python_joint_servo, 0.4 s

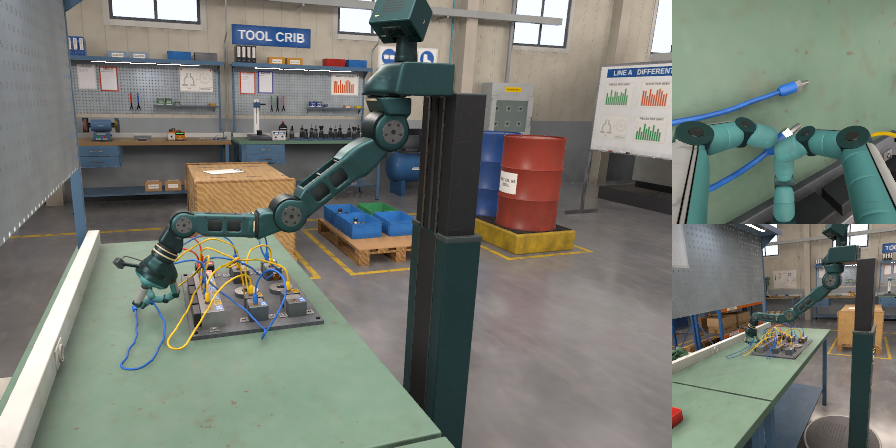R joints -4 46 49 7 -61 116, 706 -16 887, 23 -46 -85, -58 -77 26, 4, tips 0 -16 137, 0 0 129, -13 7 136. Torso joints 696. Base. Camera 569 1319 1414, -25 -94 -24, -97 26 2
arm.servo_j([-0.068, 0.799, 0.852, 0.119, -1.060, 2.021])
arm.gripper.move(0.004)
arm.move_thumb(0.000, -0.016, 0.137)
arm.move_index(0.000, 0.000, 0.129)
arm.move_middle(-0.013, 0.007, 0.136)
torso.move(0.696)
base.move(0.000, 0.000, 0.000)

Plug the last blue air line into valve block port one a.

arm.servo_j([0.010, 0.943, 0.982, 0.404, -1.520, 2.046])
arm.gripper.move(0.000)
arm.move_thumb(0.000, -0.006, 0.130)
arm.move_index(0.002, 0.001, 0.130)
arm.move_middle(-0.003, 0.001, 0.130)
base.move(0.000, 0.000, -0.001)
